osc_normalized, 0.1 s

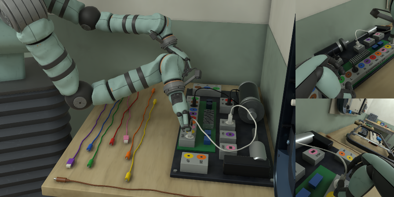R 457 -424 907, 33 -20 -92, -50 -86 1, 11, tips 15 23 91, 14 56 92, 5 36 62. L 536 -155 965, -28 -32 -91, -81 59 5, 11, tips 14 -22 91, 14 -56 92, 6 -36 62. Base. Camera -57 -1404 1484, 33 86 -40, 93 -36 1

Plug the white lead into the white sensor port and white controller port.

[0.002, 0.000, 0.010, 0.046, 0.052, -0.003, 0.73, 0.000, 0.000, 0.000, 0.000, 0.000, 0.000, 0.000, 0.000, 0.000, 0.000, 0.000, 0.000, 0.000, 0.000, 0.000, 0.72, 0.000, 0.000, 0.000, 0.000, 0.000, 0.000, 0.000, 0.000, 0.000, 0.000, 0.000, 0.000]
